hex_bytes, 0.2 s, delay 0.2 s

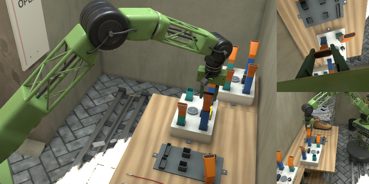R 298 792 1059, 0 100 0, -95 0 31, 45. Base. Camera 1049, 0 58 81, 100 -1 0

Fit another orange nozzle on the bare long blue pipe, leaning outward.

7FF7FD8B3800800800A82800800800
